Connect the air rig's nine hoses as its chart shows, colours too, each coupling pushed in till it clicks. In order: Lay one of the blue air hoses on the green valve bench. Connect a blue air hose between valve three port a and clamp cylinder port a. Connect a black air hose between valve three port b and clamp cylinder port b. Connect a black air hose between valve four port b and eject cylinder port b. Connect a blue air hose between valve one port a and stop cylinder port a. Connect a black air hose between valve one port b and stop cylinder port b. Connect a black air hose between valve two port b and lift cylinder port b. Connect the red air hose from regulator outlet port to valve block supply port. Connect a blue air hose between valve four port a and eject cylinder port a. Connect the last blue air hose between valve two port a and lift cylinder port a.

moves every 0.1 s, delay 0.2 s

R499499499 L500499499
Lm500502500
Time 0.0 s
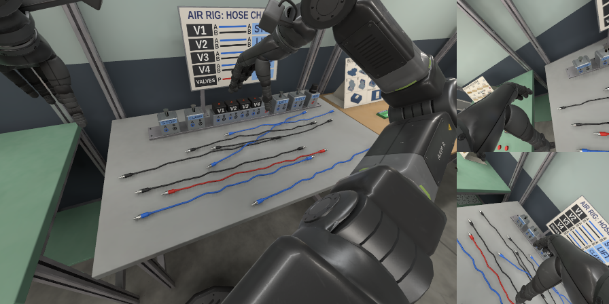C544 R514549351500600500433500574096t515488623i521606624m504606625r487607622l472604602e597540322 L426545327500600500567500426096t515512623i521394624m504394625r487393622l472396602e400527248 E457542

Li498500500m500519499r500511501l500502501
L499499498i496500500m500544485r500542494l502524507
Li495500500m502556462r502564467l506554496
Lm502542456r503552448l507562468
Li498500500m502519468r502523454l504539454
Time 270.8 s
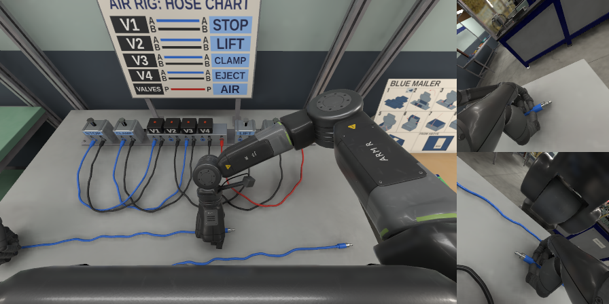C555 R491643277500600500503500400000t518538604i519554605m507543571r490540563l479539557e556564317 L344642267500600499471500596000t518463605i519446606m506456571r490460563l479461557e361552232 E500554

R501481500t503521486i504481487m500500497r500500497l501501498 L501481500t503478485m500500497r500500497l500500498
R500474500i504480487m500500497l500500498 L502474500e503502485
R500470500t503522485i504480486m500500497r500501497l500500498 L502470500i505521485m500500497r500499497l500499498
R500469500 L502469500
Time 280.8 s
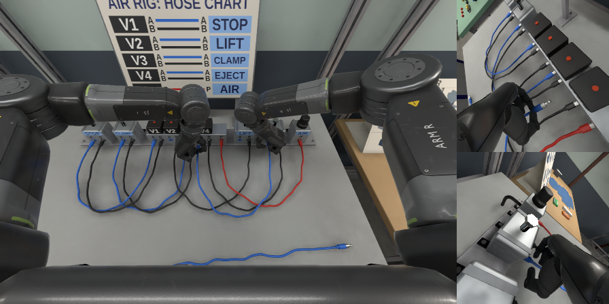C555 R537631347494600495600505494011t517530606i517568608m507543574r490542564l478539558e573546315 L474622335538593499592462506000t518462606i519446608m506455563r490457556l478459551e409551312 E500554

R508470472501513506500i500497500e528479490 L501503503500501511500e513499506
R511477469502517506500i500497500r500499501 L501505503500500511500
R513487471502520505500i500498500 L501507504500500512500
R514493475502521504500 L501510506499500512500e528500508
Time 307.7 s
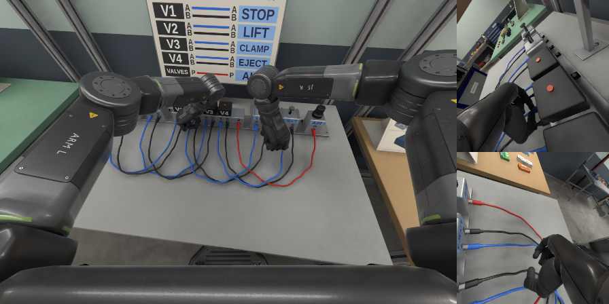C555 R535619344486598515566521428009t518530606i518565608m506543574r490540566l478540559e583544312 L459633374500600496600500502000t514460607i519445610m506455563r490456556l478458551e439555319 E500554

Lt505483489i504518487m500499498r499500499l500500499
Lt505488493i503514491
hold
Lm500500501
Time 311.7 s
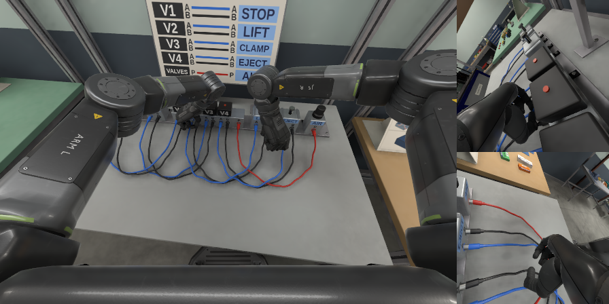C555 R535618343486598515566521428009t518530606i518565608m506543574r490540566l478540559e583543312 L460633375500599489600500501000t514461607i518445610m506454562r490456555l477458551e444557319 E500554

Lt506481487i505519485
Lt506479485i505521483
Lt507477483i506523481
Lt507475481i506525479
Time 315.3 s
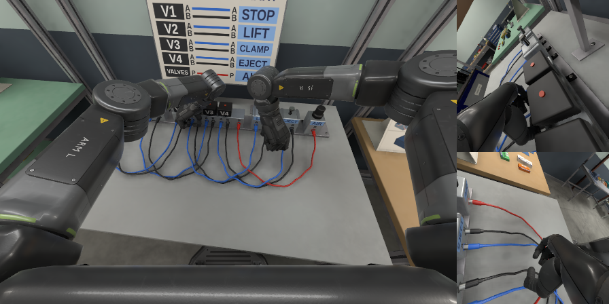C555 R536619344486598515566521428009t518530606i518565608m506543574r490540566l478539559e583544313 L460633377500599490600500501012t516471605i517432607m506457575r490460566l478460558e445559319 E500554

L496471487500497496500i500503500l500500501
L491469477501494493500t499496500i500503500
L488473468502490491500i500502500
L487479465503487491500t498495499
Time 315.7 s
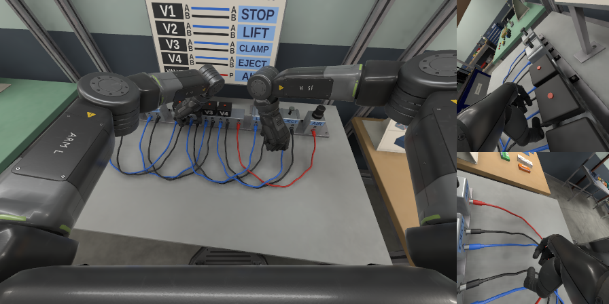C555 R535619343486598515566521428009t518530606i518565608m506543574r490540566l478540559e583544312 L459625374504599490600496503015t519475606i517434608m506457575r490460566l479460559e435552318 E500554

L489485467504484493500t499498500
L492489471504483495500
L493492474504482496500t500500501
L493493475505482497500e478490492
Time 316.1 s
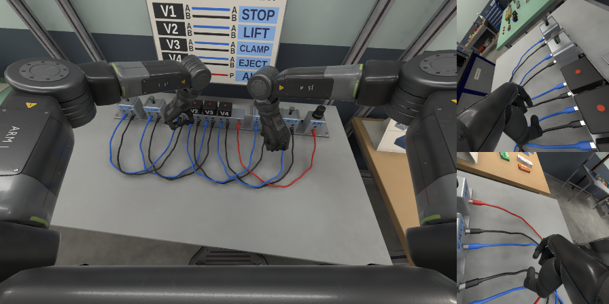C555 R536619344486598515566521428009t518530606i518565608m506543574r490540566l478540559e583544312 L456618362515599497597485520010t518471606i518435608m507457575r490460566l478460559e418547315 E500554

L493494475505481498500e481487492
L495495480504485499500
L497497488
L500498496
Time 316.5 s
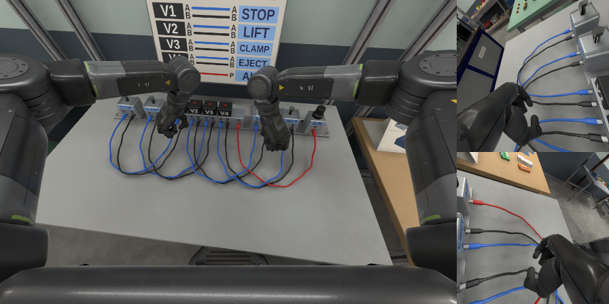C555 R536619343486598515566521428009t518530606i518565608m506543574r490540566l478539559e583544312 L453615353518598508589480542010t518470606i518435608m507457575r490460566l478460559e409543312 E500554

hold
hold
hold
hold
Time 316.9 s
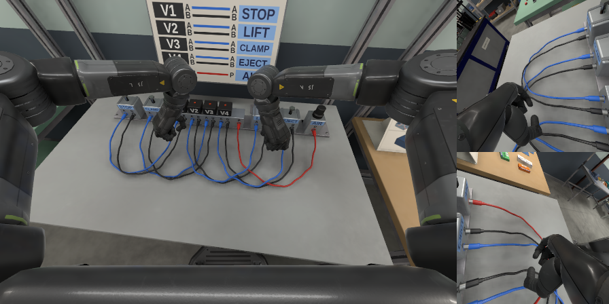C555 R536618344486598515566521428009t518530606i518565608m506543574r490540566l478539559e583543312 L453615352518598510587479545010t518470606i518435608m507457575r490460566l478460559e409543312 E500554

R499492487t499494500i499506500 L498493488t499506500i499495500
R497486476t498488501i498511500 L497486476t499511501i499489500
R496480467t497485504i497516504 L496480467t498515504i498484504
R496480465t497484511i498517512 L496479464t497516511i498483513e483482488
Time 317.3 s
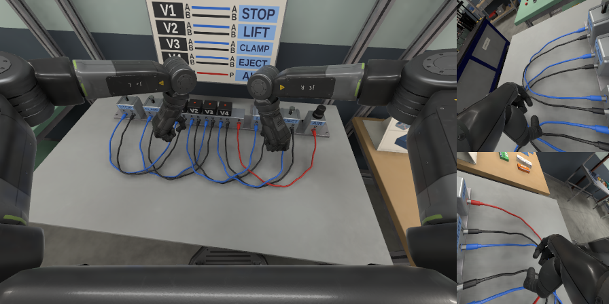C555 R535616339486598515566521428017t517525607i517570608m506543574r490540566l478539559e585542311 L452613348518598510587479545017t517475607i517431608m506457575r490460566l478460559e406541310 E500554

R497481468t499485515i499518517 L496481468t498515515i498482517e487479489
R497485473t501482513i500514512 L497484474t501518513i500486512e491481491
R498490484t501481507i500512506 L499490484t501519507i501488505
Rt502484501i501513499 L500496493t502516501i501488499
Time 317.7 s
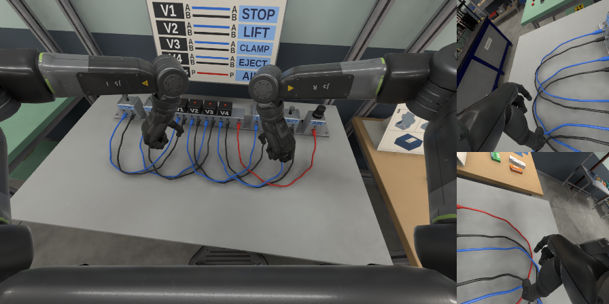C555 R533610328486598516566521428049t515504622i515593624m506543574r490540566l478539559e589538309 L451606337518598510587479544049t515496622i514407625m506457575r490460566l478460559e400535306 E500554

Rt500491499 Lt499509499
Rt499495499 Lt499505499
Ri500501500 Li500498499
Li500499500
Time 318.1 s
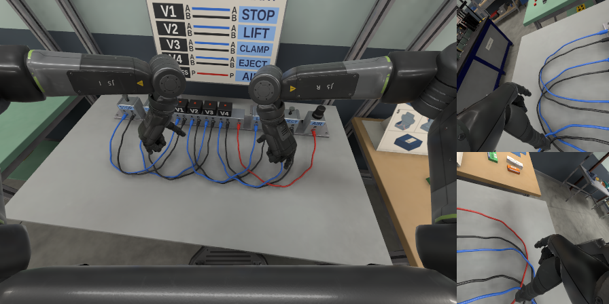C555 R533609326486598515566521428072t515488623i516606624m506543574r490540566l478539559e589538309 L450605335518598510587479545071t515512623i515395624m506457575r490460566l478460559e400534305 E500554

hold
hold
R501499499 L500499499
hold
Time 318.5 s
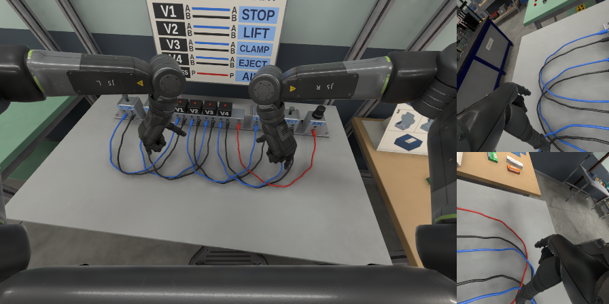C555 R533609326486598515566521428072t515487623i515605624m506543574r490540566l478539559e589538309 L450605335518598510587479545072t515512623i515394624m506457575r490460566l478460559e400534306 E500554

hold
hold
hold
hold
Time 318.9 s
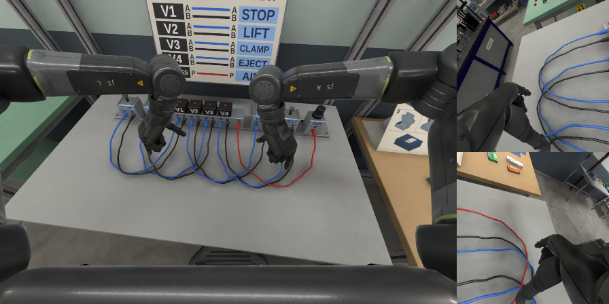C555 R533609326486598515566521428072t515487623i515605624m506543574r490540566l478539559e589538309 L450605335518598509587479545072t515513623i515394624m506457575r490460566l478460559e400534306 E500554

hold
R500499499
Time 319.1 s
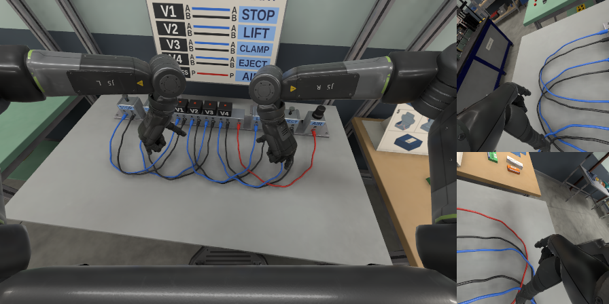C555 R533609326486598515566521428072t515487623i515605624m506543574r490540566l478540559e589538309 L450605335518598510587479545072t515513623i515394624m506457575r490460566l478460559e400534306 E500554

done
